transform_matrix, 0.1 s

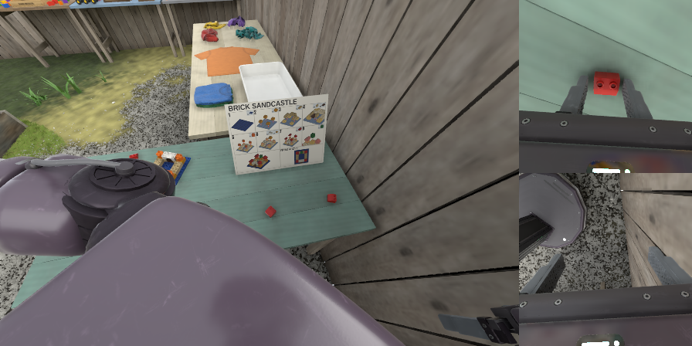R 315 -266 286, 0 0 -100, 70 -71 0, 110. L 33 490 20, 0 0 -100, 93 -36 0, 45. Base. Head 39 55. Camera 107 46 660, 44 36 -82, 63 -78 0
right matrix: 0.710 0.704 0.001 0.315 0.704 -0.710 0.001 -0.266 0.002 0.000 -1.000 0.286; gripper: 0.110
left matrix: 0.361 0.932 -0.001 0.033 0.932 -0.361 0.002 0.490 0.002 -0.002 -1.000 0.020; gripper: 0.045
base: 0.000 0.000 0.000
head: 0.684 0.967

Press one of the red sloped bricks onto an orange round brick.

right matrix: 0.710 0.704 0.001 0.315 0.704 -0.710 0.000 -0.266 0.001 0.001 -1.000 0.286
left gripper: 0.005
head: 0.682 0.967
